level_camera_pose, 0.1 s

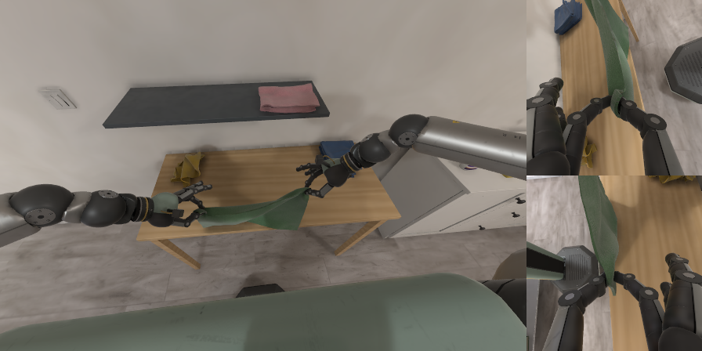R 156 506 337, -60 80 -1, -6 -3 100, 0, tips 0 -11 145, 23 78 145, 0 3 147, -23 77 145. L -204 506 254, 57 74 36, -16 52 -84, 0, tips 0 7 145, 23 -78 145, 0 -7 148, -23 -85 143. Base. Head -6 52. Camera 765, 0 79 61, 100 0 0
R539627334440580499494497600000t500500500i500500500m500500500r500500500 L449627314557574536484552416000t500500500i500500500m500500500r500500500 B500500500 E500500

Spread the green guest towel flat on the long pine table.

R539622331440580498493498600000t500526485m500462472 L448622313557577529490541410000t500473484m500540471r500496497 E500499
